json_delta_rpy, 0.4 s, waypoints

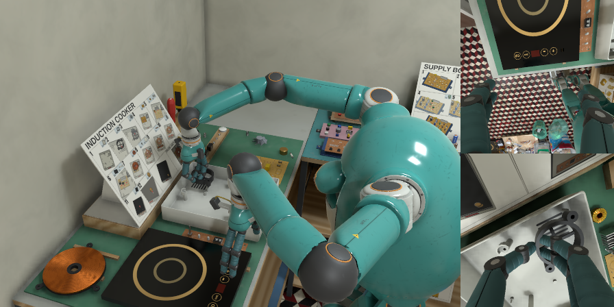R 595 -120 69, -2 -4 -100, -47 -88 5, 2, tips 0 -9 145, 12 10 147, -12 10 147. L 346 289 197, 0 -1 -100, -26 -96 1, 126, tips 0 75 145, 12 -74 147, -12 -74 147. Base. Camera 205 1040 976, 19 -81 -55, -97 -23 1

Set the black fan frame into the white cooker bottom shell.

{"right": {"position": {"x": 6.5, "y": -7.1, "z": -1.4}, "rotation": {"roll": -2.7, "pitch": 1.4, "yaw": -1.4}, "grip": 0.00, "thumb": {"thumb_x": 0.0, "thumb_y": 9.2, "thumb_z": -4.1}, "index": {"index_x": 0.0, "index_y": -8.3, "index_z": -3.2}, "middle": {"middle_x": 0.0, "middle_y": -9.1, "middle_z": -4.0}}, "base": {"forward": -0.1, "left": -0.1, "turn_left": 0.0}}
